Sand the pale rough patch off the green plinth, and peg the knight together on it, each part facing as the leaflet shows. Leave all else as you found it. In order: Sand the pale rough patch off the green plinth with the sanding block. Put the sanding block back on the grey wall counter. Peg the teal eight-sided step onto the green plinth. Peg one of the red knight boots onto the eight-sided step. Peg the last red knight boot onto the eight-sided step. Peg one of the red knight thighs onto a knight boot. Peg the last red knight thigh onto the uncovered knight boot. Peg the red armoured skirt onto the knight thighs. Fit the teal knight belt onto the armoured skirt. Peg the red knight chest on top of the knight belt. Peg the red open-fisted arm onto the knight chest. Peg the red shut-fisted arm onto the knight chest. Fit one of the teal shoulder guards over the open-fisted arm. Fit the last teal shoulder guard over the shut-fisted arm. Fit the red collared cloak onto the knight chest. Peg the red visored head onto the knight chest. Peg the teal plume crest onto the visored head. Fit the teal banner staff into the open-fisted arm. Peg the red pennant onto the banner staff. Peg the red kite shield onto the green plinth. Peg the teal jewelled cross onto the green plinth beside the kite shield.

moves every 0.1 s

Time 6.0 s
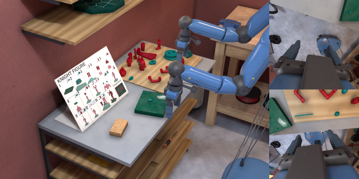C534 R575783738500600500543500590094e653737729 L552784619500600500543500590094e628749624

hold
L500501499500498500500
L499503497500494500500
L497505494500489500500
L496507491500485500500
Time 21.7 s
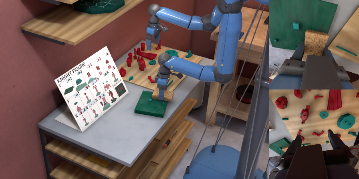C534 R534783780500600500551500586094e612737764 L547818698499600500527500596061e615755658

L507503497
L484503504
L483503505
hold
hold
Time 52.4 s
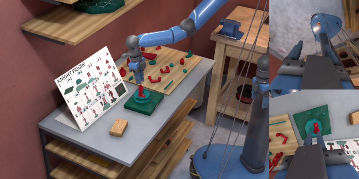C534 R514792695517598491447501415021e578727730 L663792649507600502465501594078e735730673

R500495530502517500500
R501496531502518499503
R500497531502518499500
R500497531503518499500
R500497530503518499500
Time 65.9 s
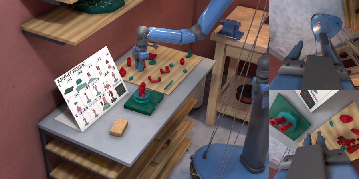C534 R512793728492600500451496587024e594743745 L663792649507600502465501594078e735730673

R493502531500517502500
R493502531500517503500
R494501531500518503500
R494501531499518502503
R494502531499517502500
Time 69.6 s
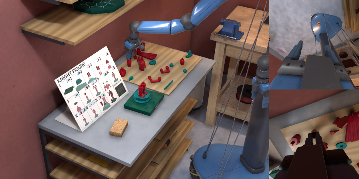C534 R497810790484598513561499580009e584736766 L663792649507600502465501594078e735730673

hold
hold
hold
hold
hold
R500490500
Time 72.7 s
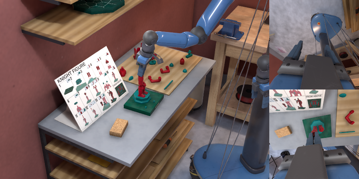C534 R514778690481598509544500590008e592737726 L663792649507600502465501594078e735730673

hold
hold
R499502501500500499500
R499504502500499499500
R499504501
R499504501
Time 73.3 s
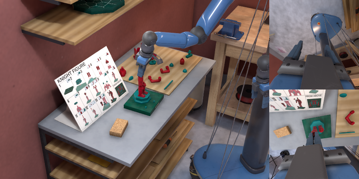C534 R514779691482598509543500590008e592737726 L663792649507600502465501594078e735730673

R500504500
R501505500
hold
hold
hold
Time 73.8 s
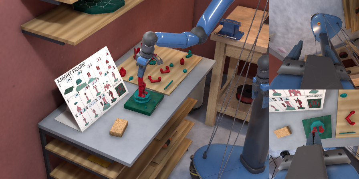C534 R514779691481598509543500590008e592737726 L664792649507600502465501594078e735730673

R500503500
R500500500
R500498500
R500496500
R500496500
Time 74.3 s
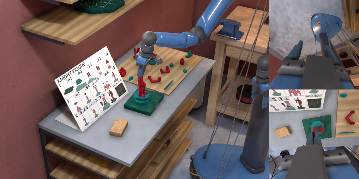C534 R514779691482598509543500590008e592737726 L663792649507600502465501594078e735730673

hold
hold
hold
R501500501
R501501501500501500500
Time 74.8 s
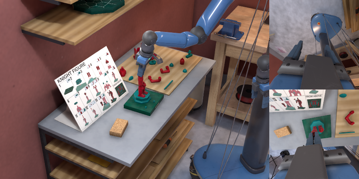C534 R514779691482598509543500590008e592737726 L663792649507600502465501594078e735730673

R501503500
R501504500
R501504500
R500504500
hold
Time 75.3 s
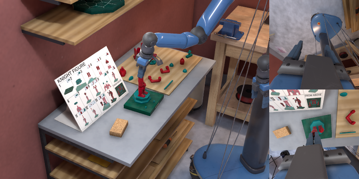C534 R514781691482598509544500590008e592737726 L663792649507600502465501594078e735730673

hold
hold
R500504500
R500507500500500500513
hold
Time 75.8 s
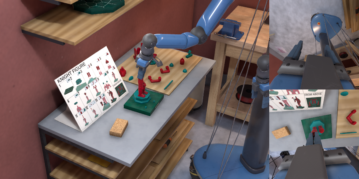C534 R514782691482598509544500590008e592738727 L663792649507600502465501594078e735730673

R500501500
hold
R500498500
R502490500
R504480501500502500500
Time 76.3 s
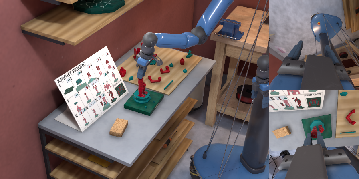C534 R515780691482598509544500590021e592738727 L663792649507600502465501594078e735730673

R506474510500507500500
R507473523500511500503
R505486538500512500500
R503500550500512500500
R502507555500512499500
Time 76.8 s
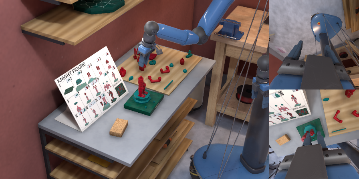C534 R517772710484598512562500579024e595741733 L663792649507600502465501594078e735730673

R501509554500512499500
R501510553501512500500
R501510553501511500500
R501509553501511500500
R501509553501511500500
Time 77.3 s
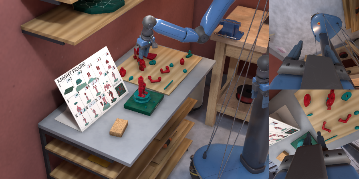C534 R518778740487598516578500563024e599746745 L663792649507600502465501594078e735730673

R501510554500511500500
R501510554500511500503
R501509553501511500500
R501509553501511500500
R502510553500511500500
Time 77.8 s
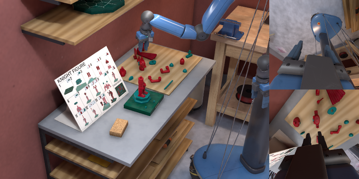C534 R519783770491598518589500545027e601747755 L663792649507600502465501594078e735730673

R501509553500511500500
R501509553501511500500
R501509553501511501500
R501509553501511500500
R501509553501511500500
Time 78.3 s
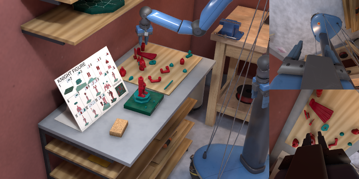C534 R519789800495598520597499525027e598745765 L663792649507600502465501594078e735730673

R501509553500511500500
R502509552500511500500
R502509552501511500500
R501510552501511501503
R501509546501510501500
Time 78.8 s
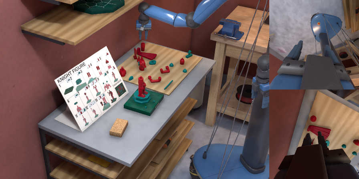C534 R520795829499598520600500504027e592739778 L663792649507600502465501594078e735730673

R501509537500508500500
R500509524500505500500
R500509513
R500505505
hold
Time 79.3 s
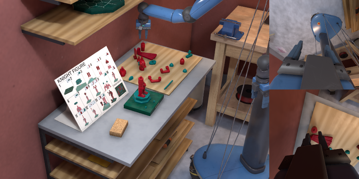C534 R520799839501598520600500497030e588733785 L663792649507600502465501594078e735730673

hold
hold
R500508501
R501516502
R501519503501501500500
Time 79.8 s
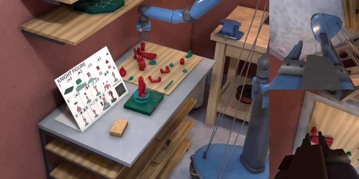C534 R521803839501598521600500497030e587733786 L663792649507600502465501594078e735730673

R500519503
R500515503
R500511502
R500505501
hold
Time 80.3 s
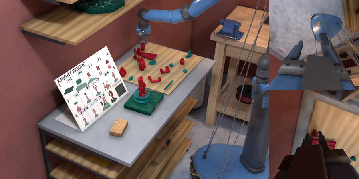C534 R520810841501598521600500497030e585730787 L663792649507600502465501594078e735730673

hold
R500500499500500500470
hold
R500500500
hold
hold
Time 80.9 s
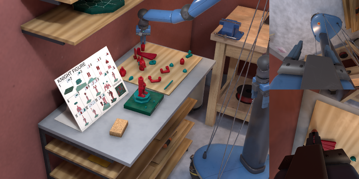C534 R520810841501598521600500497008e585731787 L663792649507600502465501594078e735730673

hold
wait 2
R500489500
R501478497500499500500
R504477480500495500500
R508480461500491500500
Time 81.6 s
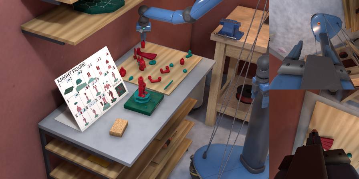C534 R521803837500598521600500500008e589735784 L663792649507600502465501594078e735730673

R510482452500489500500
R511484448499488500500
R511486448499488499500
R510487449500488499500
R510487448500488500500
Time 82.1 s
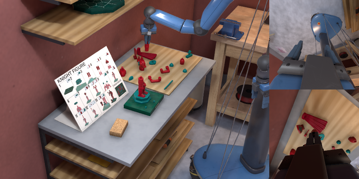C534 R527793809495598521598500522008e603747768 L663792649507600502465501594078e735730673

R510486448500488500500
R509486448500488499500
R508486447499488499500
R505486447499488500500
R502486447500488500500
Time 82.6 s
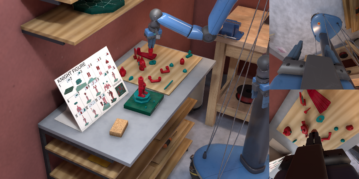C534 R531785780490598519590500544008e612751758 L663792649507600502465501594078e735730673

R499487447500488500500
R496487447499488499500
R493487446499488499500
R491487446500488500500
R490488447500488500500
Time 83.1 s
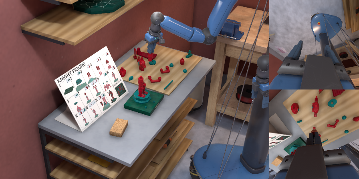C534 R529778751487598517578500563008e610751751 L663792649507600502465501594078e735730673

R489487447499488500500
R490487448499488500500
R490487448500488500500
R490487448500488500500
R490488448499488500500
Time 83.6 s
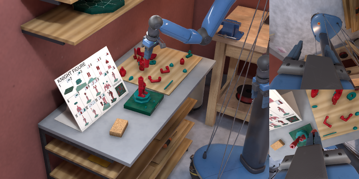C534 R523771721483598514561499579008e601746740 L663792649507600502465501594078e735730673

R490491448499488500500
R490496450499488500500
R493509463500491500500
R496522478500495501500
R498523491
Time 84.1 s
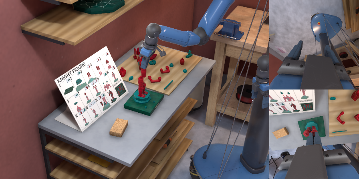C534 R518773699481598510546499589008e595741730 L663792649507600502465501594078e735730673

R500517499
R500509501499500500500
R500503501
hold
hold
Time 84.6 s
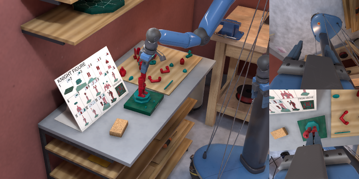C534 R518778698481598509545500589008e597742731 L663792649507600502465501594078e735730673

R500502500501499500500
R500504501501498499500
R500504501
R500503501
R500504500
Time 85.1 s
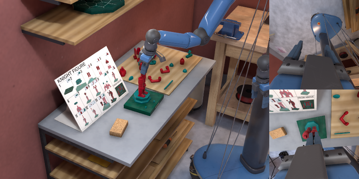C534 R518780698481598510544499590008e597742731 L663792649507600502465501594078e735730673

R500504500
hold
hold
R500500500
hold
R500501500
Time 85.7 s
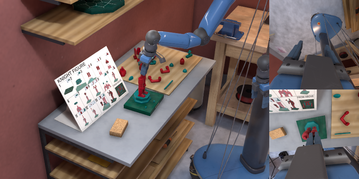C534 R518781698481598510544499590008e597742731 L663792649507600502465501594078e735730673

R500504500
R501506500500500500513
R501504500
hold
hold
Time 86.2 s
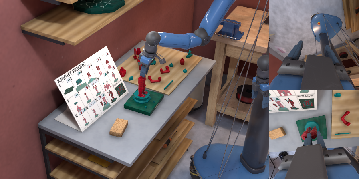C534 R518783698481598510544499590021e597742731 L663792649507600502465501594078e735730673

R500500500
R502492500
R503482500500498500500
R501477507500494500500
R497478517500491500504
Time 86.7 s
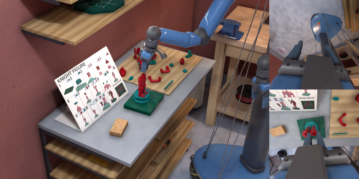C534 R519775700481598509538499593021e597742731 L663792649507600502465501594078e735730673

R490493530500489500500
R484509539500489500505
R481518543500490500500
R480520543500491500500
R481520542500491500500
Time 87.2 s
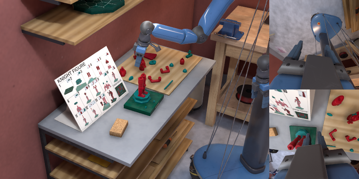C534 R509781722480598504519500598026e596744741 L663792649507600502465501594078e735730673

R482519541500491500503
R482519541500491500500
R481519541500491500500
R481520541500491501500
R481520542501491501500
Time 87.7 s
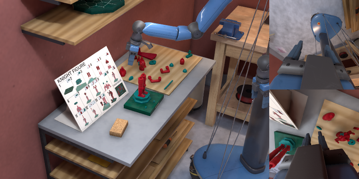C534 R499793746479598500501500600029e591742750 L663792649507600502465501594078e735730673

R482520542501491500500
R482519540500491500503
R484518535500492500500
R487516528500494501500
R491513518500496501500
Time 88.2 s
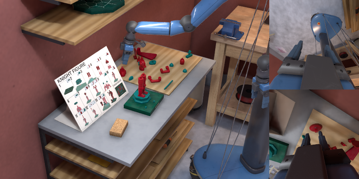C534 R490803765479598497486500599032e582735759 L663792649507600502465501594078e735730673

R495511509
hold
R500501500
hold
hold
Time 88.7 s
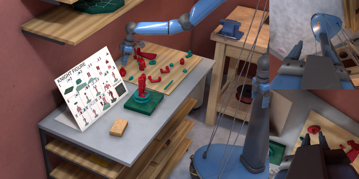C534 R489805766479598497486500599032e580734760 L663792649507600502465501594078e735730673

R498507499500501499500
R497515498500503499500
R495519498
R495520498
R496515499
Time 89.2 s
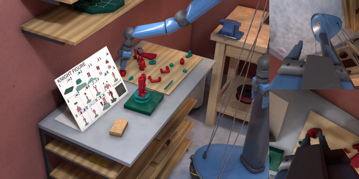C534 R487814765480598498488500599032e574728760 L663792649507600502465501594078e735730673

R498510499
R499505500
hold
hold
R501500500500500500468
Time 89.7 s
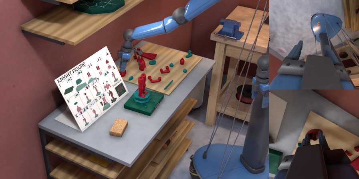C534 R487816765480598498488500599032e571725760 L663792649507600502465501594078e735730673

hold
R500500500
hold
hold
hold
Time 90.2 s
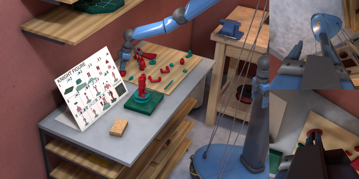C534 R487816765480598498488500599011e571725760 L663792649507600502465501594078e735730673

hold
hold
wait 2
R500489500
R501478497
R505471485500502500500
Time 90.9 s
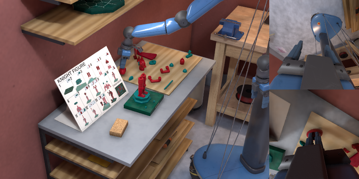C534 R488808762480598498489500599011e577731758 L663792649507600502465501594078e735730673

R509468472500503500500
R511467463500503500500
R511468459500503500500
R511469459500504500500
R511470459499504499500
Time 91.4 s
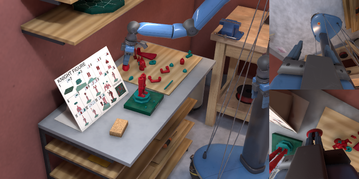C534 R493792743479598499496500600011e584738751 L663792649507600502465501594078e735730673

R511470459499503499500
R512470460500503500500
R512470459500503500500
R512471457500504500500
R512473456500504500500
